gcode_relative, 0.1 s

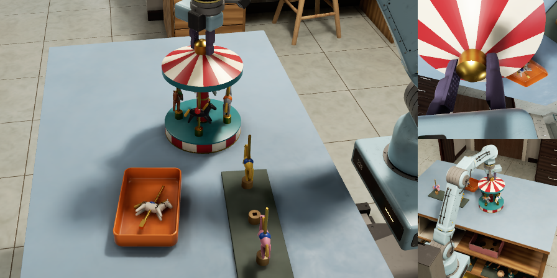R 579 -80 1048, 0 0 -100, -62 79 1, 32. Camera 749 939 1622, -13 -77 -62, -99 17 0

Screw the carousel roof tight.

G91 G1 X3.2 Y0.8 Z0.0 A0.0 B0.0 C-11.3 S24.0
